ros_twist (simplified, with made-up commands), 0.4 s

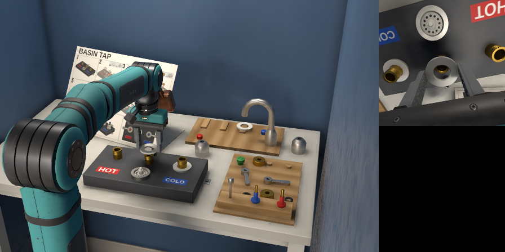R 601 39 97, 0 0 -100, -4 100 0, 54. Camera -546 -460 837, 84 27 -47, 31 -95 0

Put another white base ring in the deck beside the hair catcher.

twist: {linear: {x: 0.000, y: 0.001, z: -0.026}, angular: {x: 0.00, y: 0.00, z: 0.00}}
gripper: {position: 0.046}
